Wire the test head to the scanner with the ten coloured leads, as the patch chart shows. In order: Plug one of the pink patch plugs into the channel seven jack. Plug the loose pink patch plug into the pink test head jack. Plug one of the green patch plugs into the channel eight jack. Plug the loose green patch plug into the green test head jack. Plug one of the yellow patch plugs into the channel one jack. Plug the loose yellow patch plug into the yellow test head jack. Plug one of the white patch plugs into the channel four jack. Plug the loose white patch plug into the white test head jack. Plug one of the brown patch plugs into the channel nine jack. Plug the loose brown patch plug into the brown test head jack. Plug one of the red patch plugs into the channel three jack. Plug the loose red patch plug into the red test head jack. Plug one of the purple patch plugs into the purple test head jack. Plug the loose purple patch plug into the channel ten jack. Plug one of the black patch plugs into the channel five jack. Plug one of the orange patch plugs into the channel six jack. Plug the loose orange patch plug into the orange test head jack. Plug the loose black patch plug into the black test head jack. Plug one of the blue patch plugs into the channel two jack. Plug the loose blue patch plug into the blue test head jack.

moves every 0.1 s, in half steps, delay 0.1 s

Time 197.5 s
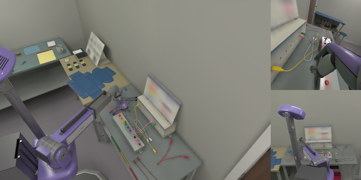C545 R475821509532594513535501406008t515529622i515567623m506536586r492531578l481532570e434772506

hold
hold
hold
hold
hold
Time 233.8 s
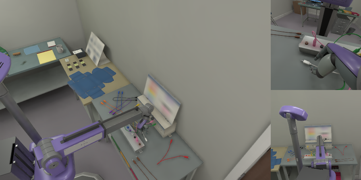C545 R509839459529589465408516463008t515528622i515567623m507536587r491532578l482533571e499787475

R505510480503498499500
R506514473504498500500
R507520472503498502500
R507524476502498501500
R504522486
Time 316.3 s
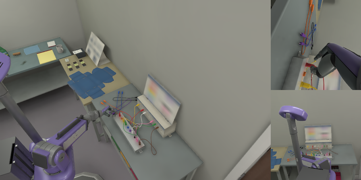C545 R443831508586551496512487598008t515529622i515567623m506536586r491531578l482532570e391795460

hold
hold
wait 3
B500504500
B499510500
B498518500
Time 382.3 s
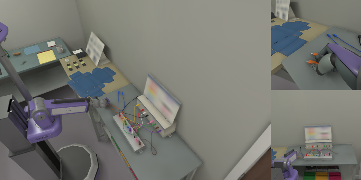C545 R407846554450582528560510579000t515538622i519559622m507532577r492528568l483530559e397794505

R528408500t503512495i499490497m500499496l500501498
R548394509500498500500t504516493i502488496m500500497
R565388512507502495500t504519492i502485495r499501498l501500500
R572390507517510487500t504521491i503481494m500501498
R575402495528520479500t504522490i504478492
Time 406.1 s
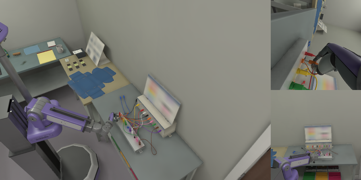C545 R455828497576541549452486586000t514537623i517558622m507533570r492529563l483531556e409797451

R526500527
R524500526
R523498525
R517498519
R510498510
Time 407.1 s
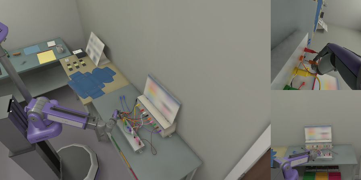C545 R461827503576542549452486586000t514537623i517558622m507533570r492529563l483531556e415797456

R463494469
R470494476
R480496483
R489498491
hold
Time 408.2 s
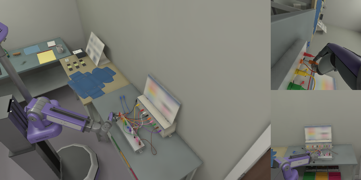C545 R454826496577541550451486586000t514537623i517558622m507533570r492529563l483531556e407796450

R519508516
R522502522499500497500
R524500526
R524500526
R523498525
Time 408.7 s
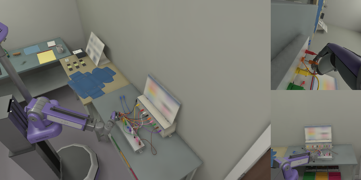C545 R459828501577540549451487586000t514537623i517558622m507533570r492529563l483531556e412798454

R521498524
R516498516
R508498509
R498496499
R490494490
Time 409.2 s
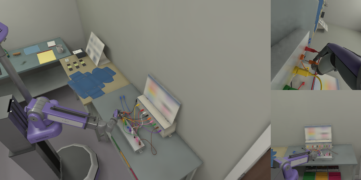C545 R463828505577540549451487586000t514537623i517558622m507533570r492529563l483531556e417798458

R478492478
R466492471
R461494468
R463494469
R470496476
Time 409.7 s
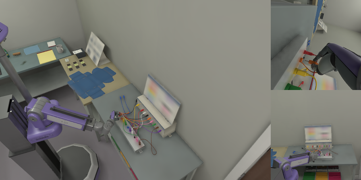C545 R457827500577540550451487586000t514537623i517558622m507533570r492529563l483531556e411797454

R480496483
hold
hold
hold
R503500495
R506502494502500501500
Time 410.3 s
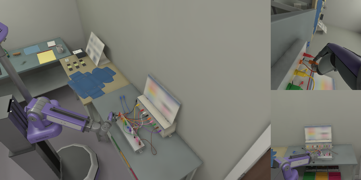C545 R453826496577540550451487586000t514537623i517558622m507533570r492529563l483531556e407796451

R510508499
R513512505
R519510516
R522504522
R524498526
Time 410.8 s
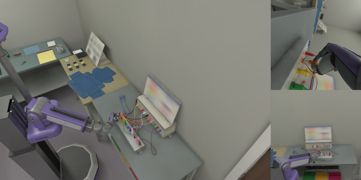C545 R456828497577540550451486586000t514537623i517558622m507533570r492529563l483531556e410798451

R524498526
R523498525
R521498524
R516498516
R509498508
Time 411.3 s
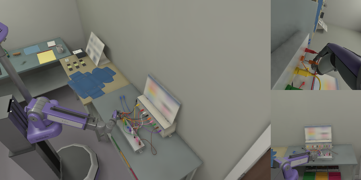C545 R462828504577540550451486586000t514537623i517558622m507533570r492529563l483531556e416798456

R498498499
R489496491
R477492480
R468492472
R462492466
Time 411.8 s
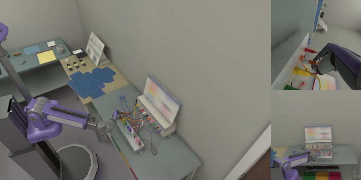C545 R461827503577540550451486586000t514537623i517558622m507533570r492529563l483531556e415798456

R463494469
R470494476
R480496483
R491498492
hold
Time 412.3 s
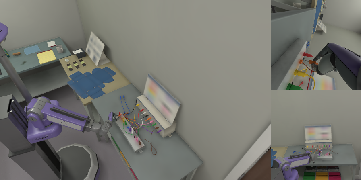C545 R453826496577540550451486586000t514537623i517558622m507533570r492529563l483531556e407796451

hold
R503500502
R509502505
R516502509
R521504512
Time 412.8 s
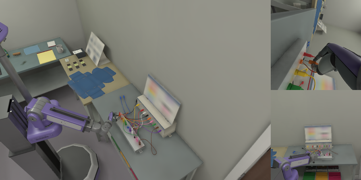C545 R454827497577540550451486586000t514537623i517558622m507533570r492529563l483531556e408797451

R519504511
R514502508
hold
hold
hold
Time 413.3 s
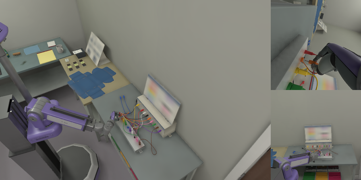C545 R458827499577540550451486586000t514537623i517558622m507533570r492529563l483531556e411797453

R500502500
R500506500
R500510500
R500510500
R500510500
R498510499
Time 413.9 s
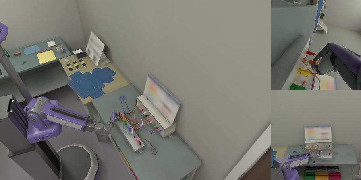C545 R458829499577540550451486586000t514537622i517558622m507533570r492529563l483531556e412799453

R498510499
R500508500t504519493i502484495l500500501
R500498500t505522491i502481493
hold
R501496498t505523490i504481493l501500501
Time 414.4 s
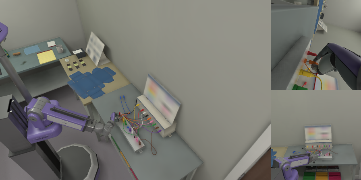C545 R457830499577540550451486586000t514537623i516558621m507533570r492529563l483531556e411800453

hold
Ri503480493
Rt502520491i497478492
Rt503523489i496476490
Rt504526487i499474489
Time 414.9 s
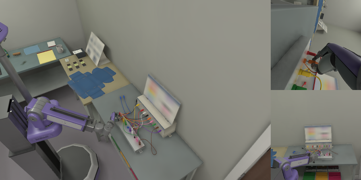C545 R458830499577540550451486586000t514538623i519558622m507533570r492529563l483531556e412800453

Rt507531484i505474489
Rt508537478i507467483m500500501
R500500500503500502500t509542473i508462478
R501504498507500504500i508461478
R502506497510500506500i508462479m500500499
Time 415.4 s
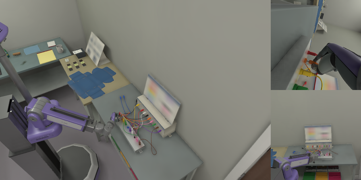C545 R458831499577540550451485586000t513538623i517557621m507533570r492529563l483531556e412800453

R502510497510500506500t509535480i506469485
R504512498512500507500t510536479i507466483
R505514499514500508500t511539475i508463479
R505516499514500508500t512541473i509460477
R505518499512500507500
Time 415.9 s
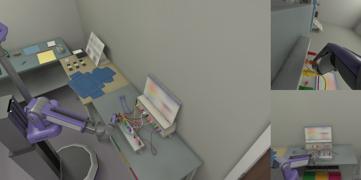C545 R458832499575539554452474584000t512539622i516558622m507533570r492529563l483531556e414805451

R505518499510500506500t513539474i509460477
R507518500508500507500
R510518499508500507500t514536477
R510516499
R507516500503502502500
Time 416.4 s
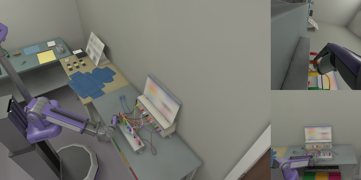C545 R458834498572537558454463581000t509543620i516562622m507533570r492529563l483531556e415810449

R507516500t515532479
hold
Rt512534478i509455476
R508512502
hold
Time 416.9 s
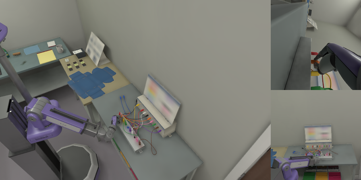C545 R458835498572536559454461580000t508545619i516563622m507533570r492529563l483531556e416812449

Rt512530481i508458479
R508508502494500499500t505515493i503480494r500500499
R508504502487500495500t500499500i500501500m500500499r500500501l500500501
R508500502480500491500m501500500r499500500l499500500
R505498503478500487500t500499500m501500500r500500499l500500499
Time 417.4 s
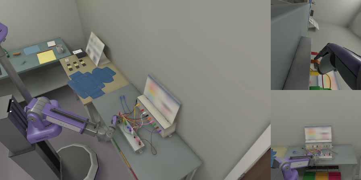C545 R459835498573538557454466582000t508544619i516566623m506533570r492529564l483531556e415811449

R503496502483500490500t500499500i500499500m499500500r500500499l501500500
Rt500498500i499500500m499500500l501500500
Rt501493500i499504500m500500503r500500502l500500502
Rt504488502i500505500m500502505r500500503l500500505
Rt505488502i500505500m500502508r499501509l500500510
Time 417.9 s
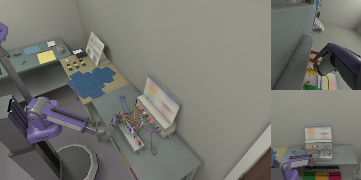C545 R460834498575539553452477585000t508541619i515568623m506533571r492529564l483531556e415806451

R497498498t505489503i500502500m500502511r499501507
R489496491t505490502i500498500l500501508
R478488482t504491502i500497500m500501504r500501503
R460470472t502492502i500496500m500501503r500501503l500502504
R459446474500502500500t500498501m500501503r500501503l500501502
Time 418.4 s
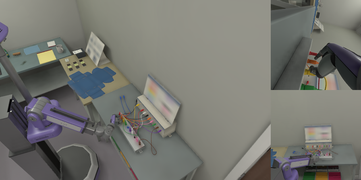C545 R456833496575539553452477585011t517526622i515570623m507535583r492530575l482531567e412805450

R484416495502504501500t499502500i500497500r500501503l500501502
R518402524506512506500t498504499m500501502
R542416559514522515500l500500502
R550442585522532526500
R551464592528538535500
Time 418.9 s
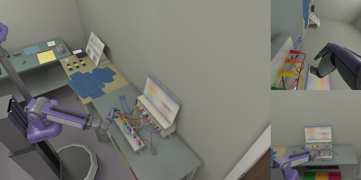C545 R458814501578542547463469588009t515528622i515566623m507537586r492531578l482532570e407790453

R546478589533542542500
R541488581537544544500
R535492576538546545500
R532494569540546546500
R527494564542544547500
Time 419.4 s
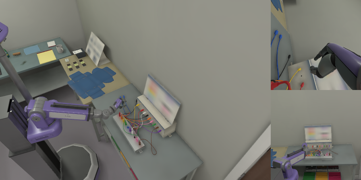C545 R468810520574558535507442581008t515528622i515566623m507537586r492531578l481532570e408787475

R525496561544544548500
R521498559546544548500
R518500557546544548500
R521502556545544547500
R527504557545544547500
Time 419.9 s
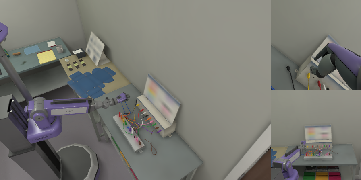C545 R474810536557574535564433538008t515528622i515566623m507537586r492531578l481532570e407785495

R532506560545546547500
R535510560543546546500
R535518560541546545500
R532532556539548544500
R528546547535548543500
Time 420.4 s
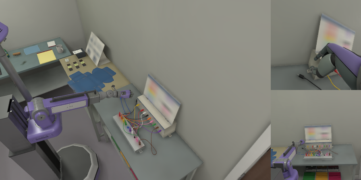C545 R482814552542579545591460485008t515528622i515566623m507537586r492531578l481532570e413782516

R520566530528548544500
R513578517522544543500
R511578509515536534500
R513570505509524524500
R512550503503512511500
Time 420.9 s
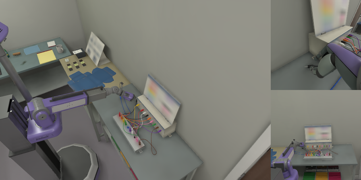C545 R486832559532582548585498447008t515528622i515566623m507537586r492531578l481532570e423787533

R509532501
hold
R501502498
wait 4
R499496497
R499496495
hold
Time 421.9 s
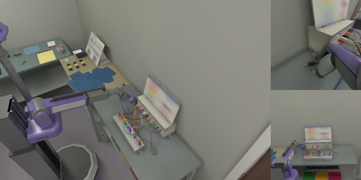C545 R488838559531582547583501444008t515528622i515566623m507537586r492531578l481532570e427792535

hold
hold
R503500499
R506506501
R512514503
R519520504
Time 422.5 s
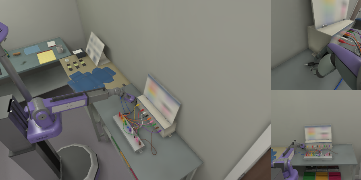C545 R488839559531582547583501444008t515528622i515566623m507537586r492531578l481532570e427792535

R520526502
R515528502
R507522500502500501500
R503514499
hold
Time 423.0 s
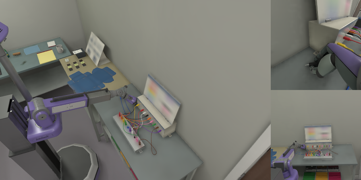C545 R492845560531582548583501444008t515528622i515566623m507537586r492531578l481532570e432798536

R499500497
hold
hold
R498500499t500503500i500496499
R498504499t500505500i500495499
R498504499i500497500
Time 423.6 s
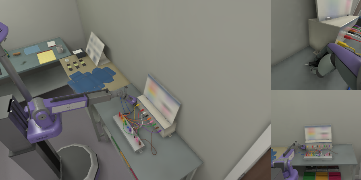C545 R492846560531582548583501444006t515529622i515564622m507537586r492531578l481532570e432799536

R499504497t500505500i500501500
Rt500504500
Rt499504500i500498500
Rt499505500i501496499
Rt498505500i501495499
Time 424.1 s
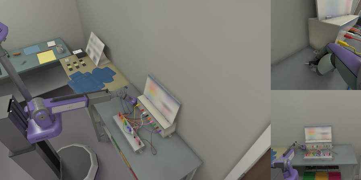C545 R492847560531582548583502444000t517534622i516563622m507537586r492531578l481532570e432800536

Rt498504498
Rt500514494i502487497m500498497r500499496l501500498
Rt501524488i504477492m500498496l502499496
Rt501526487i504474490m500498496r500499496
Rt501526487i505473489m500498496r500499496l502500496
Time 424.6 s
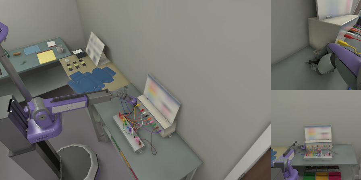C545 R492847560531582548583502444000t518538621i516560622m507535584r492531576l482532568e432800536

Rm500498496r500499496l502500496
Rm500499496r500499496l501499496
Rm500499496r500499496l501499496
Rm500499496r500499496l500499496
R497492501m500499496r500499496
R495484501m500499496r500499496l500500498
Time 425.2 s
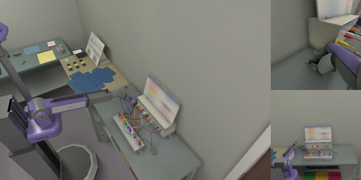C545 R492847560531582548583501444000t518538621i516559622m507533577r492529570l484530561e432800536

R489462503t501523489i504477491m500499496r500500496l501501498
R486438504t499515494i502485495m500500496r500500496
R487410502t499511496i502489497l500501498
R492390498m500501498r500500497
R496376491499498497500
